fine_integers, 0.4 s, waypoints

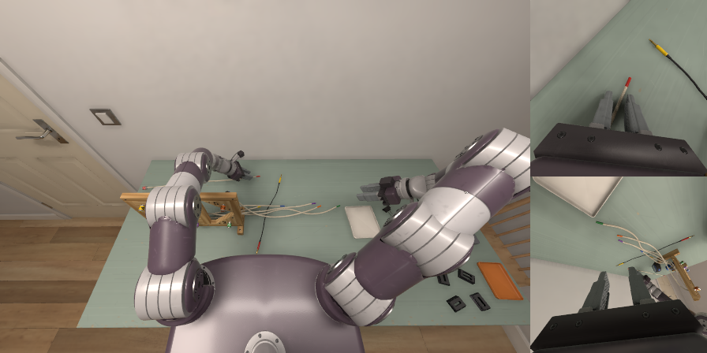R 387 -370 207, 34 57 -75, -82 57 6, 36. L 606 85 23, 26 -59 -76, -91 -41 0, 24. Base. Head 0 54. Camera 16 -1 825, 59 0 -81, 0 -100 0
38658,-36978,20654,-11182,22185,5027,3574,60581,8485,2251,22171,-14354,8104,2384,0,0,0,-9,9427

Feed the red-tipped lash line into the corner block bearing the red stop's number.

38666,-36968,20650,-11185,22185,5024,3574,60629,8521,1567,22170,-14351,8131,2384,7,3,-5,-7,9423
